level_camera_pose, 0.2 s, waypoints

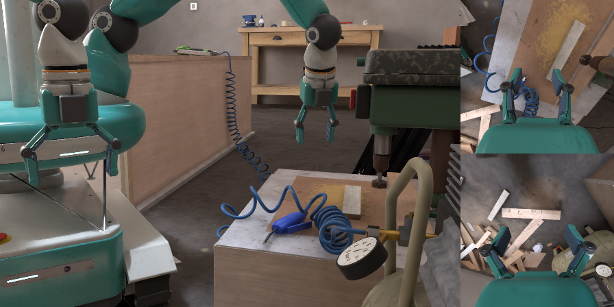R -228 174 612, 0 100 0, 88 0 47, 96. L 192 172 962, 2 96 28, 100 -5 8, 56. Camera 346, 0 22 98, 100 0 0
R443544403500600500588500547096 L548543490502596528600495508056

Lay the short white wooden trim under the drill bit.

L554550483506594535600495497056
